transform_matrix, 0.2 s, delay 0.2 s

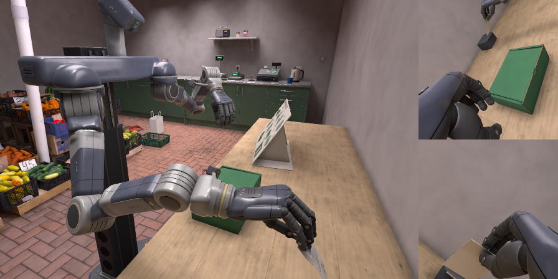R 702 -304 209, 70 8 -71, 69 17 70, 0, tips 15 41 123, 21 53 125, 4 53 125, -12 50 121, -28 49 110. L 356 201 241, 13 -13 -98, -70 70 -18, 30, tips 15 -24 124, 21 -70 125, 4 -69 125, -13 -70 122, -28 -72 110. Base. Camera 679 -666 503, -37 86 -34, 92 40 1
right matrix: -0.178 0.689 0.702 0.702 0.982 0.168 0.084 -0.304 -0.060 0.705 -0.707 0.209; gripper: 0.000; thumb: 0.015 0.041 0.123; index: 0.021 0.053 0.125; middle: 0.004 0.053 0.125; ring: -0.012 0.050 0.121; little: -0.028 0.049 0.110
left matrix: -0.707 -0.696 0.128 0.356 -0.707 0.696 -0.126 0.201 -0.001 -0.179 -0.984 0.241; gripper: 0.030; thumb: 0.015 -0.024 0.124; index: 0.021 -0.070 0.125; middle: 0.004 -0.069 0.125; ring: -0.013 -0.070 0.122; little: -0.028 -0.072 0.110
base: 0.000 0.000 0.000

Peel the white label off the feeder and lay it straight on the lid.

right matrix: -0.353 0.753 0.554 0.606 0.932 0.336 0.137 -0.274 -0.083 0.565 -0.821 0.219; thumb: 0.015 0.047 0.121; index: 0.020 0.049 0.124; middle: 0.004 0.050 0.123
left matrix: -0.707 -0.696 0.127 0.356 -0.707 0.696 -0.125 0.201 -0.001 -0.178 -0.984 0.241; index: 0.021 -0.069 0.125
